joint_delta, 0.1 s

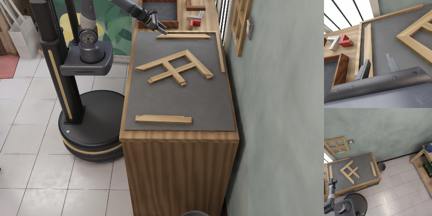R joints -11 14 117 86 -4 98, 515 74 109, 76 7 -65, 10 -99 1, 47. Torso joints 431. Base. Camera 550 -1663 1253, -2 69 -73, 100 2 -1

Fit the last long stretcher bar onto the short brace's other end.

R425536488375411697500 B500500500
